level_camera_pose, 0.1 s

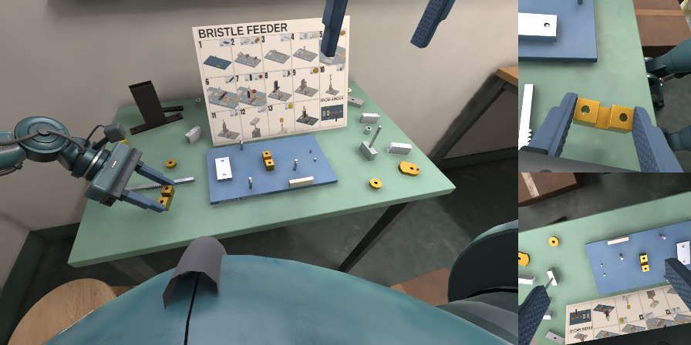R 139 100 289, 0 100 0, -98 0 -21, 110. L -202 392 269, 70 71 -2, -3 0 -100, 52. Base. Head -12 50. Camera 1258, 0 77 64, 100 0 0
R535525322500600500402500479110 L449598317570571498497500400052 B500500500 E500500

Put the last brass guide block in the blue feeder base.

L462596323571570501500501400042
